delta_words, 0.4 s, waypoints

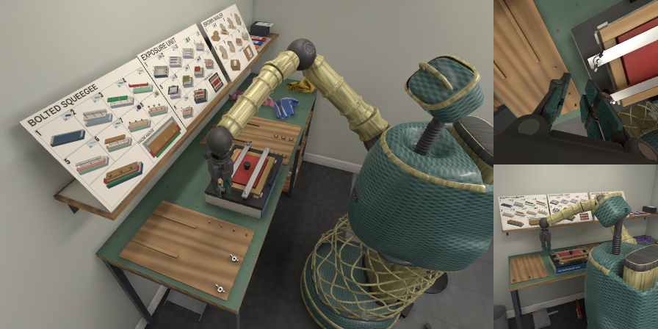R -81 760 692, 0 100 0, 88 0 47, 28. Camera 937, 1 68 74, 100 -2 0

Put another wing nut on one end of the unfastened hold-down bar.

R right 5 down 54 near 157 ccw 13
